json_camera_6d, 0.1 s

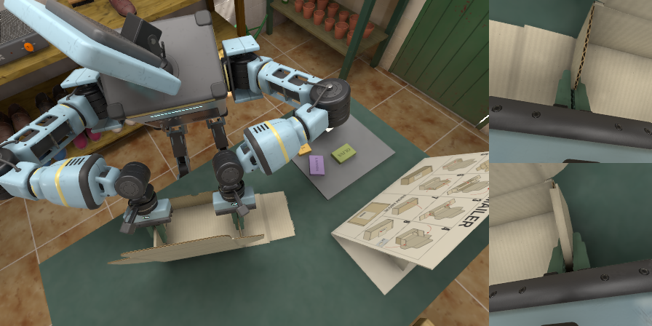R -241 216 702, 14 84 53, -99 17 -2, 9. L -15 183 723, 13 82 55, -98 18 -3, 2. Base. Camera 734, -7 -49 -87
{"right": {"position": [-0.241, 0.216, 0.702], "rotation": [0.106, 0.516, -0.850, -0.985, 0.171, -0.018], "gripper": 0.009}, "left": {"position": [-0.015, 0.183, 0.723], "rotation": [0.120, 0.539, -0.834, -0.984, 0.178, -0.027], "gripper": 0.002}, "base": [0.000, 0.000, 0.000]}

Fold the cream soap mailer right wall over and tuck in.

{"right": {"position": [-0.241, 0.222, 0.706], "rotation": [0.098, 0.517, -0.850, -0.986, 0.165, -0.013], "gripper": 0.009}, "left": {"position": [-0.015, 0.185, 0.725], "rotation": [0.120, 0.546, -0.829, -0.984, 0.179, -0.025], "gripper": 0.024}, "base": [0.000, 0.000, -0.001]}
